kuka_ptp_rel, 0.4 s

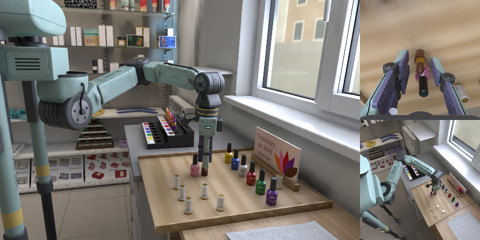R joints -55 105 86 119 -105 -87 -49, 641 -44 64, 0 0 -100, -26 -97 0, 35. Torso joints 611. Base. Camera 390 -801 402, 21 95 -25, 98 -21 2

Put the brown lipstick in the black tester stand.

PTP_REL {A1 0.21, A2 -0.83, A3 1.14, A4 0.36, A5 1.30, A6 0.64, A7 -0.37}
